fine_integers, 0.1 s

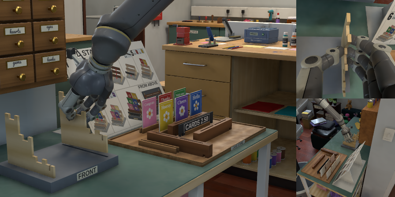R 744 115 130, 54 -31 -78, -39 -91 9, 1, tips 0 -14 176, 30 10 178, 0 10 178, -30 10 179. Base. Camera 174 1230 448, 30 -93 -22, -95 -31 0
74351,11469,13049,27269,-5154,9130,89,0,-1395,17569,3034,1018,17832,0,1025,17784,-3034,967,17852,0,0,0

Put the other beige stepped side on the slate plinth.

74264,11454,12835,27275,-5150,9142,30,0,141,16879,3034,220,17493,0,376,17520,-3034,41,17470,5,1,-2
